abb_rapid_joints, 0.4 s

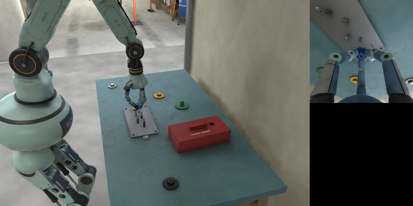R joints -5 23 123 -3 28 -121, 390 30 55, 0 -1 -100, -61 79 -1, 19, tips 0 -17 147, 15 9 146, -15 9 146. Torso joints 291. Base. Camera 479 -941 648, -1 85 -52, 100 0 -2
MoveAbsJ [-4.7,22.6,122.8,-2.8,27.8,-120.7], vmax, fine, tool0;
g_MoveTo 18.8;
Set_thumb [0.0,-16.9,146.7];
Set_index [15.4,8.9,146.3];
Set_middle [-15.2,8.6,145.6];
Set_torso [290.7];
Set_base [0.0,0.0,0.0];

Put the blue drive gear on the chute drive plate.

MoveAbsJ [-4.5,23.4,123.0,-2.2,26.7,-121.4], vmax, fine, tool0;
g_MoveTo 3.9;
Set_thumb [0.0,-13.1,145.0];
Set_index [10.5,5.6,144.0];
Set_middle [-11.4,6.9,144.4];
Set_base [-0.3,0.1,0.0];
